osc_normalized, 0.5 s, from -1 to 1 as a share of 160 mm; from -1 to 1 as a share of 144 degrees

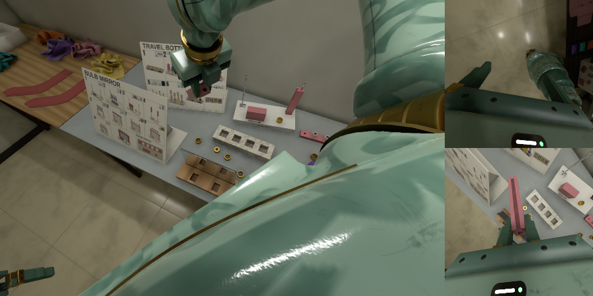R 395 -187 382, 31 -6 -95, -2 -100 6, 24. L 271 398 187, 0 -1 -100, 0 -100 1, 110. Base. Head -35 60. Camera 91 -38 658, 41 -29 -87, -57 -82 0

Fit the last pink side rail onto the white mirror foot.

[0.252, -0.599, 0.001, 0.134, -0.006, -0.254, 1.00, 0.000, 0.000, 0.000, 0.000, 0.000, 0.000, -1.00, 0.000, 0.000, 0.000, 0.000, 0.000]
